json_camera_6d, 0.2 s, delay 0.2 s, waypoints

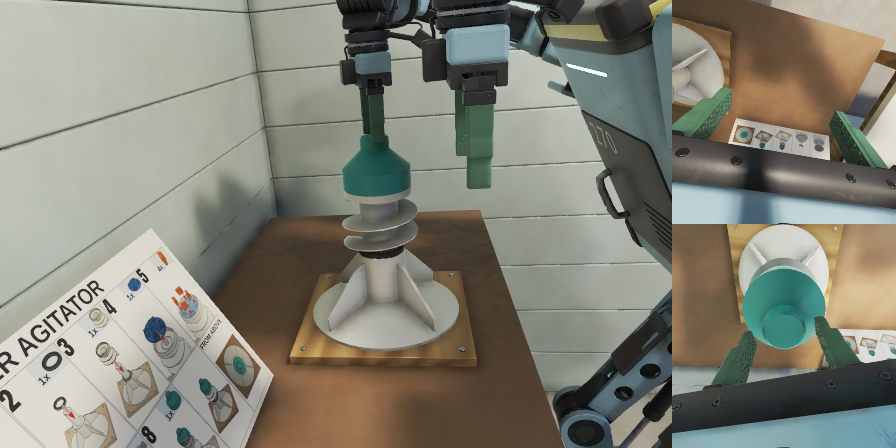R 61 -154 821, 9 93 35, 11 34 -93, 66. L 134 -65 494, 9 93 36, -14 37 -92, 110. Base. Camera 507, -9 -93 -36
{"right": {"position": [0.061, -0.154, 0.821], "rotation": [0.989, -0.125, 0.076, 0.115, 0.342, -0.933], "gripper": 0.066}, "left": {"position": [0.134, -0.065, 0.494], "rotation": [0.986, -0.036, -0.165, -0.140, 0.367, -0.920], "gripper": 0.110}, "base": [0.000, 0.000, 0.000]}

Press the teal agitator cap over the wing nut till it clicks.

{"right": {"position": [0.095, -0.202, 0.847], "rotation": [0.989, -0.131, 0.074, 0.115, 0.342, -0.932], "gripper": 0.066}, "left": {"position": [0.133, -0.065, 0.494], "rotation": [0.986, -0.036, -0.164, -0.140, 0.366, -0.920], "gripper": 0.110}, "base": [0.000, 0.000, 0.000]}
